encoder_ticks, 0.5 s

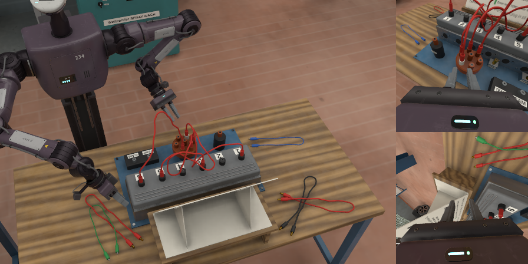R joints 83 23 -80 70 -58 -4 30, 665 8 251, 36 48 -80, -88 -10 -46, 34. L joints -8 93 -90 143 83 -32 -131, 279 367 154, 77 26 -59, 32 -95 0, 23. Torso joints 800. Base. Camera 1523 -96 1590, -59 28 -76, 41 91 1
2988,2311,1139,2850,1391,2007,2389,34,1962,3105,1022,3680,2995,1683,554,23,800,0,0,2048

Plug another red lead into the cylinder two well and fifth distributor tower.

2888,2263,1192,2796,1393,1837,2745,34,1963,3105,1023,3680,2994,1681,554,23,800,0,0,2048
